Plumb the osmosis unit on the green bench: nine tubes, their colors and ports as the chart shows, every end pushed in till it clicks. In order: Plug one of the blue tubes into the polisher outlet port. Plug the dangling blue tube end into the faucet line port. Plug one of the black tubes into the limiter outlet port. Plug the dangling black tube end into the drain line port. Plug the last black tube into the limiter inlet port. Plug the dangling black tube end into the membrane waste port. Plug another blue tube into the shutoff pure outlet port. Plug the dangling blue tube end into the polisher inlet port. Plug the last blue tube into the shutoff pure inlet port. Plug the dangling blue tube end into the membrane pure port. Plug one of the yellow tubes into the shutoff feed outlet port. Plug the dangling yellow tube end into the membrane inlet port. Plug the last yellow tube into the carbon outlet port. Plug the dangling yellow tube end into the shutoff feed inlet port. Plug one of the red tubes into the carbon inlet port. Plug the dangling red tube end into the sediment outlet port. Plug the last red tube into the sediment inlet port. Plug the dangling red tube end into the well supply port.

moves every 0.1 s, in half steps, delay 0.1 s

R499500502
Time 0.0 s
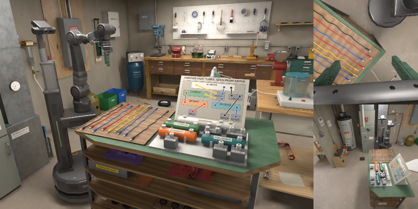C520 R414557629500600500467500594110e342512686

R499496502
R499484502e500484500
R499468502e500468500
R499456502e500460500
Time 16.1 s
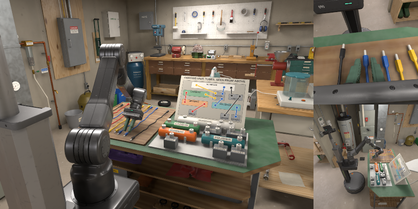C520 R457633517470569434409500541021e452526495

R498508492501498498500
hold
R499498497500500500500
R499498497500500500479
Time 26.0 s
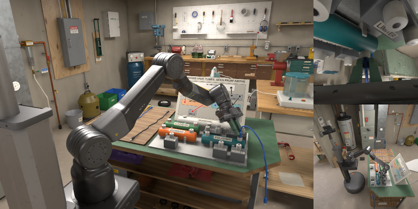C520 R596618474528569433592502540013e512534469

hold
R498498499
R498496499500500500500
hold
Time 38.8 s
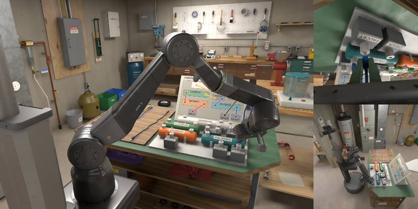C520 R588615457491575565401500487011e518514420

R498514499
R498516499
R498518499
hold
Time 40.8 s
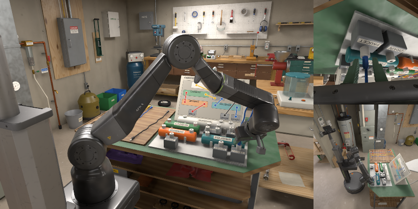C520 R588618457492575565401500487027e519515420

R499474477
R495464468498500499494
R480464462495500502500
R459470459491502504500
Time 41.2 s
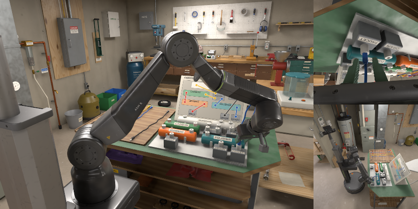C520 R589613452492576565401500487027e517512417

R432482458483504506500
R407492462475504509500
R393500480471506511500
R387502497468508512500
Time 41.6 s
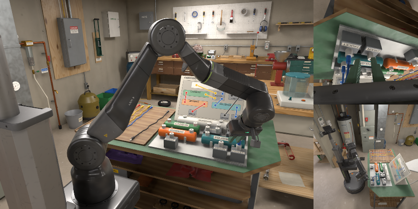C520 R577609444490581557401495490021e505503416

R388504521464508512500
R390504538462508511500
R392502550462510511500
R395500554462510511500
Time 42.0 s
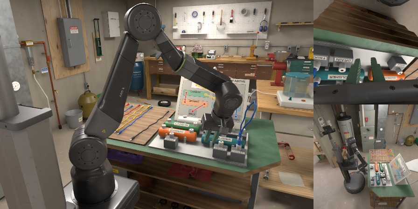C520 R553609446486592536401485499021e488493422

R394502556460510510500
R394502556460510510500
R396500557463510509500
R397502558464510507500
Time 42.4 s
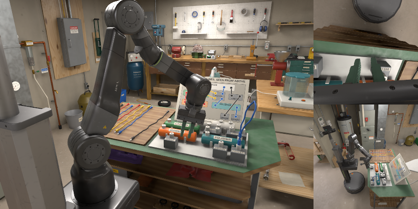C520 R530610458480598509403479512021e475490431

R402510562463510505500
R410516569463510505500
R416522577465510506500
R422528580466510504500
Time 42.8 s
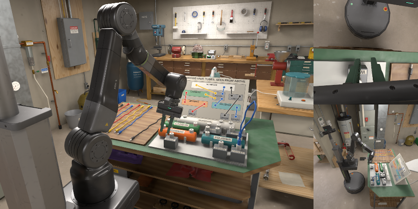C520 R506612473475595479405481527021e469492444

R424530584467510502500
R424530584469510503500
R422530583469508503500
R423528581467508502500
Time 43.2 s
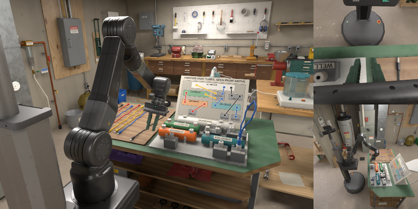C520 R489618492472586456408489537021e466501465

R432526574470508501500
R442522564474506502500
R459516546481504501500
R476510528490504501500
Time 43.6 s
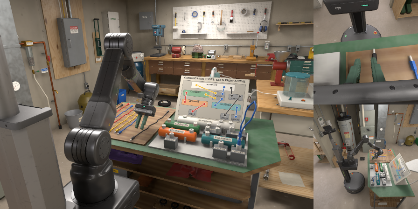C520 R474624508469573439410498543021e461516485

R490502510
R497500501
R499500497500500500500
hold
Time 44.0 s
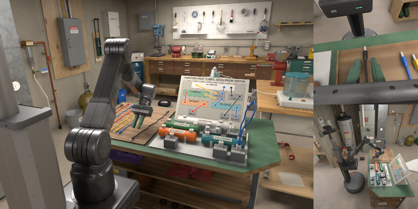C520 R470625512468570436410500545021e460520489

hold
R498504492
R494512485
R490522481500502500500
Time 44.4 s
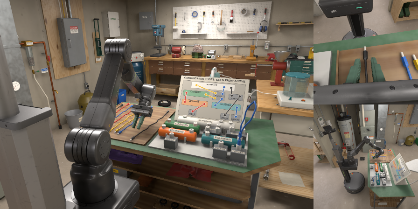C520 R470626512468570436410500544021e459520489

R489528478
R489528474500502500500
R488526473
R489522478502502501500
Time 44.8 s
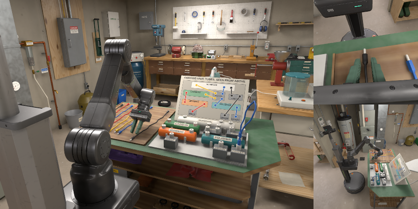C520 R468631507468569436411501546021e459521489

R493518484
hold
hold
R499498497500500500479
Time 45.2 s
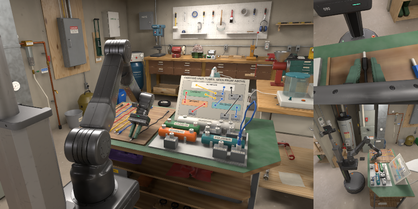C520 R466635504467570436411500546021e459521490

hold
hold
hold
hold
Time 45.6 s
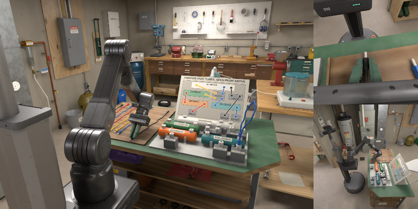C520 R466635504467570436411500546013e459521490

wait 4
R501500498
hold
R502502496
hold
hold
R502494496503500499500
R502484496507500499500
R501468498514502499500
R503452499521504495500
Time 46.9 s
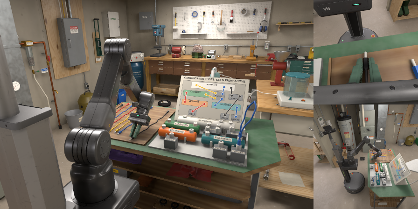C520 R466634504466571438411499546013e459519488

R505434498520512484500
R511420501518522471500
R516412504517534461500
R519406506513544455500
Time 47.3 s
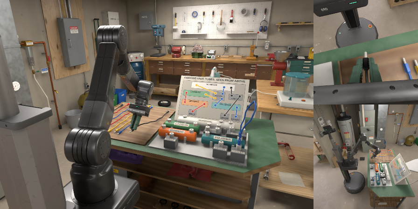C520 R468620504471583453416502555013e456505473

R522402505514550453500
R522402505519552453500
R522402505520554456500
R521400507522556460500
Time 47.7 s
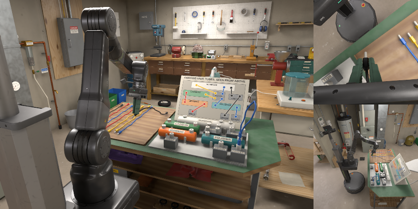C520 R473599506489595471446518582013e450491451

R524400506525558463500
R528402504526558469500
R537412500521560475500
R549422495513564480500
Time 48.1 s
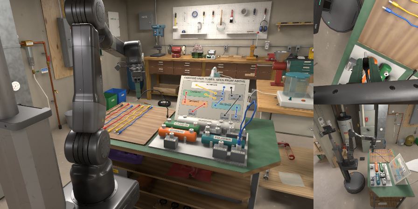C520 R478577507508599490492511599013e446485432

R561432488505566487500
R570440484499568493500
R576446482496568495500
R579448482492568493500
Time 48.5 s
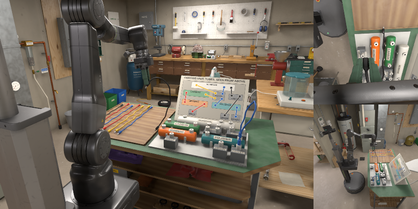C520 R491561505514599490542504591013e447484428

R578448479491568491500
R579450477492568489500
R584460468492564486500
R590470461491558484500
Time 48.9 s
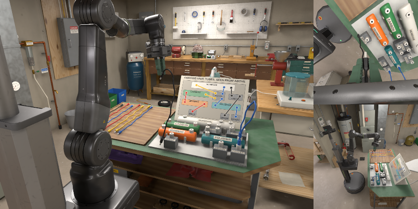C520 R506551502511597479578504562013e454486436

R596482450492552482500
R600494443493548480500
R596506446491540479500
R589516455491532479500
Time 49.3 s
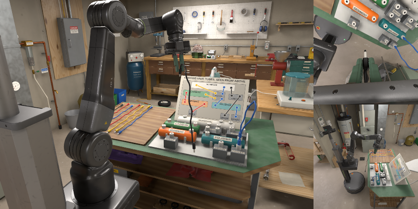C520 R530546491511594468598494518013e462489441

R572536469489520483500
R557554483487508486500
R544568499485500490500
R536574506483494493500
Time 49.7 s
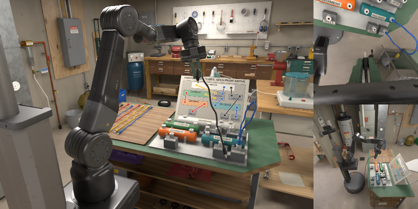C520 R547553484516589458598482501013e471493446

R532578508485492494500
R532576508485492494500
R539570508486492497500
R548564508487490499500
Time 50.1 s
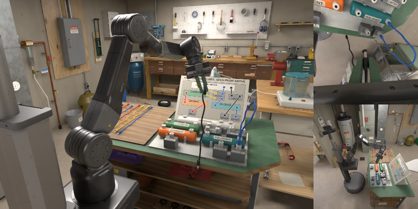C520 R556570485522582448597479508013e478499455

R557554509487488502500
R566546509488486505500
R573540508489484508500
R576538508491484509500
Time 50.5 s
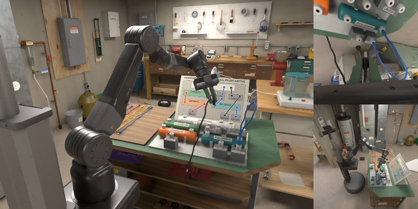C520 R569583488526577442597482518013e488510464

R578534508491484509500
R577534510490484510500
R577536510490484510500
R575536509491484509500
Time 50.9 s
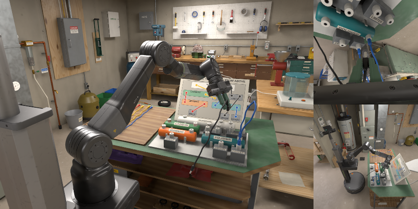C520 R586592490526575439595492531013e501524471

R567536507492486507500
R557538509492488507500
R541540509493492505500
R526540507495496504500
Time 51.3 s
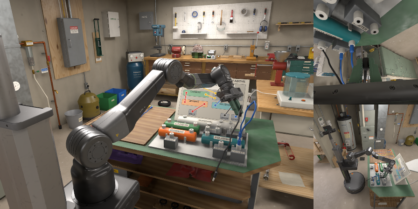C520 R602601492528573437591501541013e513543476

R514536508498498504500
R510532508499500502500
R504524505497500501500
R502514501
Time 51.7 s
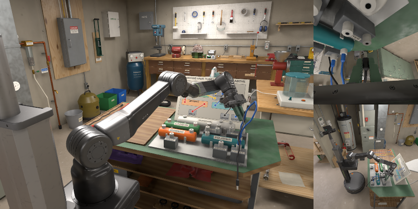C520 R607609494527572436591504542013e517557479

hold
hold
hold
hold
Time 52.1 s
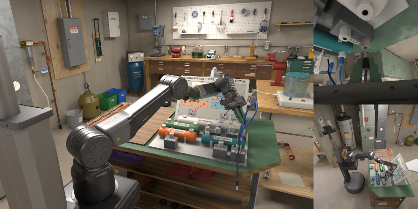C520 R607611495527571435590505542013e518559480

hold
R494498499
hold
hold
hold
